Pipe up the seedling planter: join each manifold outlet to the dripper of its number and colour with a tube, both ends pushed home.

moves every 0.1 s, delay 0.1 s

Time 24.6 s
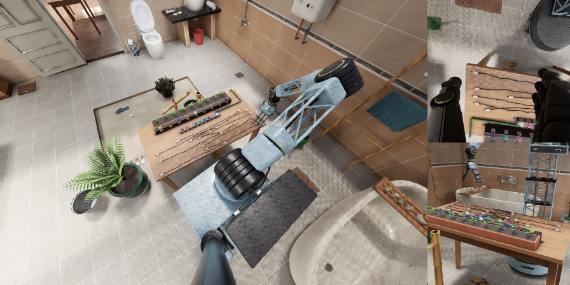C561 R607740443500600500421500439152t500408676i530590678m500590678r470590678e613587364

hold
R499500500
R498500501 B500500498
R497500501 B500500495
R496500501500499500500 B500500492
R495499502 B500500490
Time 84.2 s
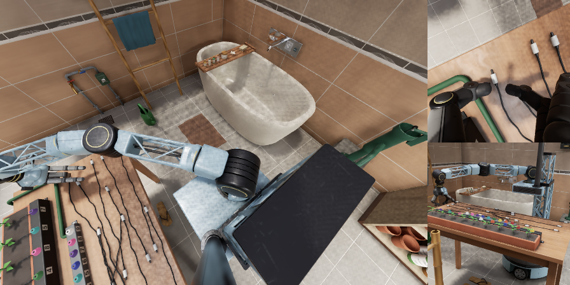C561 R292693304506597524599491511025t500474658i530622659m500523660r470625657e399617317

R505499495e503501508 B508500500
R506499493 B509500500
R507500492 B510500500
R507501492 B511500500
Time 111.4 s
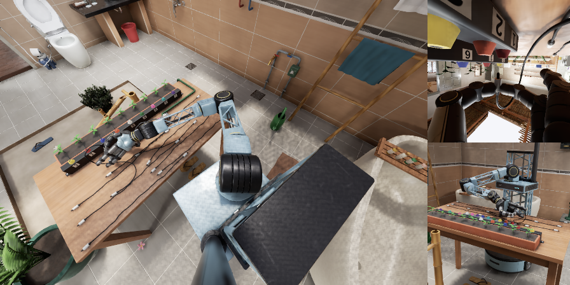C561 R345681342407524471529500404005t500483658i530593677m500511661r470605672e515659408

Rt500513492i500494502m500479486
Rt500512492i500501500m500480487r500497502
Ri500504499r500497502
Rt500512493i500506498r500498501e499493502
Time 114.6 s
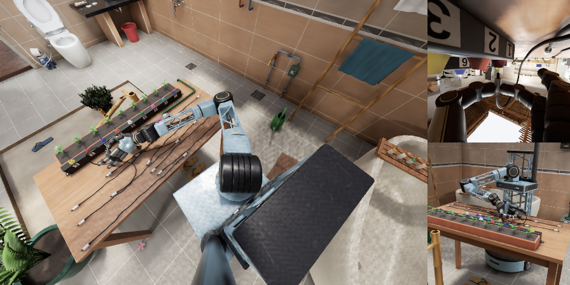C561 R345686340407523471529499404005t500483658i530588679m500511661r470587679e515660407

R500501499i500505498r500506498
R500503499
R499505499i500504498r500503499e498500500
R499506500e498498501
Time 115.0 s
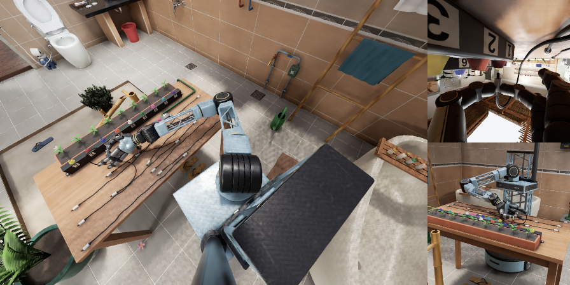C561 R345686340407523471529499404005t500483658i530591678m500511661r470592678e515661407

R500505500
R500503500
R500502500
R500503500
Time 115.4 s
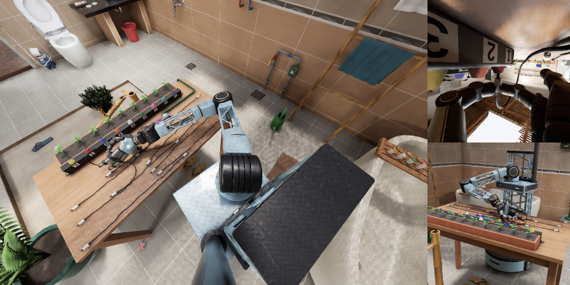C561 R345688340407523471529499404005t500483658i530594676m500511661r470593677e514660407

R500503500t500513492i500501500m500478486r500501499
Rt500516490m500475483
Rt500518488m500472479
R500502500t500520487m500469476
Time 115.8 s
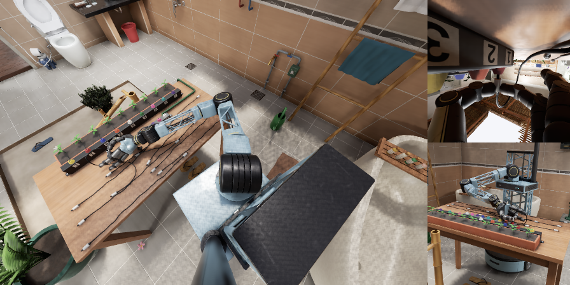C561 R345689340407523471529500404005t500483658i530595676m500511661r470594676e514661407

Rt500522484m500466472
Rt500524482m500463468
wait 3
R499497500
R500493500
R500492500t500523484i500499500m500465471e500498500
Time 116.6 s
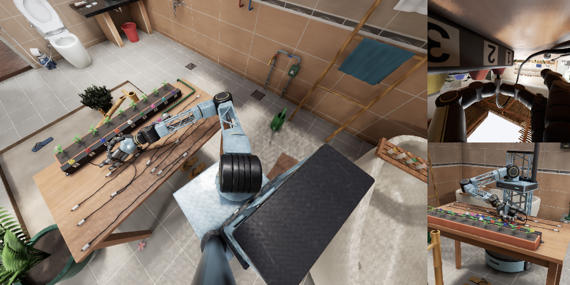C561 R345688340407523471529500404005t500483658i530595676m500511661r470594676e514660407

R500493500t500520486i500495502m500468475r500496502e501502499
Rt500517489i500492503m500473480r500492503
Rt500514491i500492503m500477485r500492503
Rt500512493i500498501m500480488r500497501
